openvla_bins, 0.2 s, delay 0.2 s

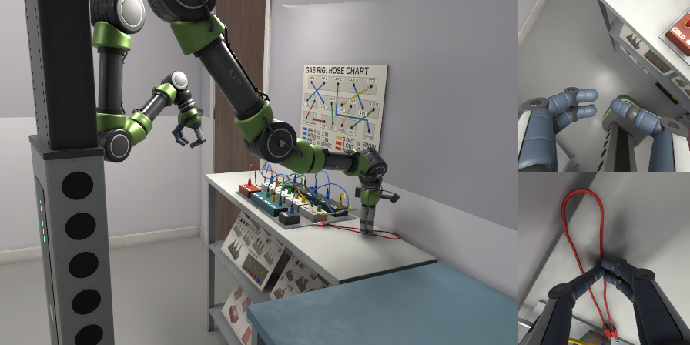R 342 178 1262, -1 97 24, -38 21 -90, 0, tips 0 -7 145, 12 5 147, -12 6 147. L -262 -98 1499, -13 83 55, 87 36 -34, 16, tips 0 17 130, 12 -16 131, -12 -16 130. Base. Camera 1334, 3 -97 -24

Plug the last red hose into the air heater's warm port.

128 128 128 128 128 128 0 128 129 128 128 128 128 128 128 128 128 128 128 128 128 128 33 128 128 128 128 128 128 128 128 128 128 128 128
